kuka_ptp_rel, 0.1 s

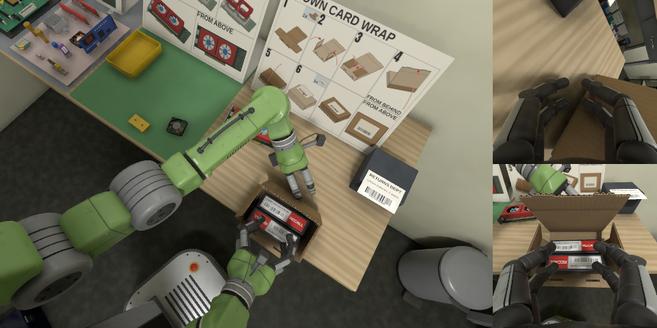R joints -48 -62 60 101 -20 -59 148, 412 1 87, 82 24 -53, 28 -96 0, 56, tips 18 -36 147, 18 36 147, -18 36 147, -18 -36 146. L joints 0 6 56 31 80 -115 100, 564 33 35, -3 -66 -75, -50 -64 58, 17, tips 18 16 147, 18 -16 147, -18 -17 146, -18 18 147. Torso joints 722. Base. Camera 318 0 717, 24 25 -94, 76 -65 2

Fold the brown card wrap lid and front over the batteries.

R: PTP_REL {A1 -0.04, A2 -0.03, A3 -0.01, A4 0.03, A5 -0.04, A6 -0.02, A7 0.05}
R: GRIP(56.3)
L: PTP_REL {A1 0.00, A2 -0.31, A3 0.32, A4 0.13, A5 0.08, A6 -0.14, A7 0.15}
